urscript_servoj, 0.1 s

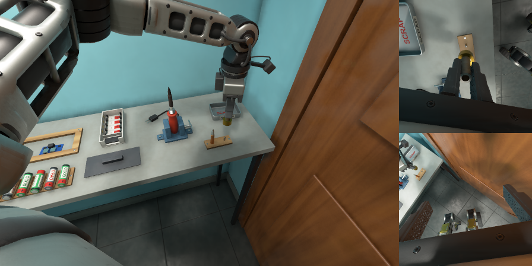R joints 11 140 56 103 -38 98 -129, 253 -190 554, 50 0 -87, 0 -100 0, 110. L joints 105 24 -117 76 -71 73 155, 529 138 131, 0 0 -100, -95 -32 0, 15. Torso joints 420. Base. Head 25 46. Camera 113 35 475, 63 30 -72, 43 -90 0
servoj([0.1970, 2.4421, 0.9735, 1.8052, -0.6617, 1.7166, -2.2556]) # right
rq_move(0) # right
servoj([1.8269, 0.4130, -2.0483, 1.3240, -1.2368, 1.2777, 2.7037]) # left
rq_move(221) # left
set_torso([0.420])
set_base([0.000, 0.000, 0.0000])
set_head([0.4430, 0.8018])

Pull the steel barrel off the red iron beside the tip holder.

servoj([1.8190, 0.4134, -2.0515, 1.3265, -1.2425, 1.2693, 2.7058]) # left
rq_move(255) # left
set_base([0.000, 0.000, 0.0001])
